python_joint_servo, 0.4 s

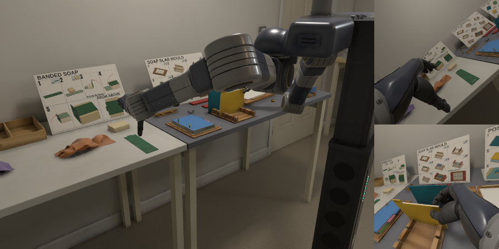R joints 47 37 14 64 61 -92 -20, 515 -443 127, 30 76 -57, 95 -26 16, 13, tips 15 33 125, 21 61 125, 4 60 125, -12 61 121, -28 63 110. L joints 96 104 -115 100 15 31 72, 473 362 224, 46 -29 -84, -72 44 -54, 96, tips 15 12 123, 21 -106 124, 4 -106 125, -13 -107 122, -28 -104 102. Torso joints 633. Base. Camera -256 995 583, 58 -72 -38, -78 -62 -2
right.servo_j([0.820, 0.648, 0.240, 1.118, 1.064, -1.613, -0.356])
right.gripper.move(0.013)
right.move_thumb(0.015, 0.033, 0.125)
right.move_index(0.021, 0.061, 0.125)
right.move_middle(0.004, 0.060, 0.125)
right.move_ring(-0.012, 0.061, 0.121)
right.move_little(-0.028, 0.063, 0.110)
left.servo_j([1.670, 1.808, -2.001, 1.743, 0.264, 0.533, 1.262])
left.gripper.move(0.096)
left.move_thumb(0.015, 0.012, 0.123)
left.move_index(0.021, -0.106, 0.124)
left.move_middle(0.004, -0.106, 0.125)
left.move_ring(-0.013, -0.107, 0.122)
left.move_little(-0.028, -0.104, 0.102)
torso.move(0.633)
base.move(0.000, 0.000, 0.000)

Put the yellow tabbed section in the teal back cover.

right.servo_j([0.812, 0.638, 0.241, 1.122, 1.065, -1.604, -0.358])
